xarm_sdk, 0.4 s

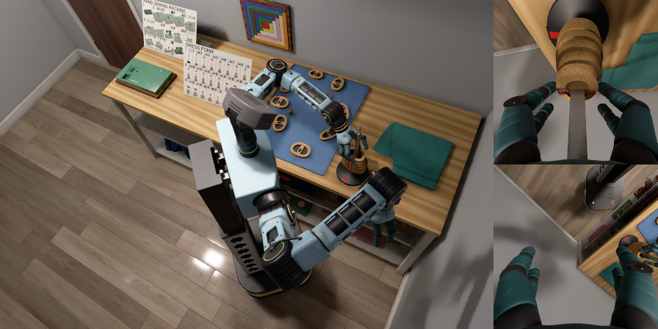R 333 -342 491, 0 0 -100, 0 100 0, 112, tips 19 -66 131, 19 66 131, -19 66 131, -19 -66 131. L 482 53 174, 31 -51 -80, 85 53 -1, 55, tips 19 37 131, 19 -34 131, -19 -43 131, -19 43 131. Base. Camera 40 -663 1504, -1 53 -85, 96 -25 -16
right.set_servo_cartesian([332.6, -342.0, 491.1, 179.9, -0.1, -179.9])
right.set_gripper_position(850)
right.move_thumb(18.6, -65.9, 131.2)
right.move_index(18.6, 65.7, 131.2)
right.move_middle(-18.6, 65.7, 131.2)
right.move_ring(-18.6, -65.7, 131.2)
left.set_servo_cartesian([481.9, 52.7, 173.9, -179.3, 36.8, 122.7])
left.set_gripper_position(417)
left.move_thumb(18.7, 37.3, 130.8)
left.move_index(18.6, -33.6, 131.4)
left.move_middle(-18.6, -42.8, 131.3)
left.move_ring(-18.6, 42.8, 131.3)
base.move(0.0, 0.0, 0.0)

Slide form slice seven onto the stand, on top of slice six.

right.set_servo_cartesian([332.7, -342.2, 491.1, 179.9, -0.1, -179.9])
left.set_servo_cartesian([447.4, 105.3, 194.0, -179.3, 36.7, 121.8])
left.set_gripper_position(490)
left.move_thumb(18.7, 40.9, 130.9)
left.move_index(18.6, -41.6, 131.4)
left.move_middle(-18.6, -40.8, 131.3)
left.move_ring(-18.6, 40.8, 131.3)
base.move(0.1, -0.1, 0.0)
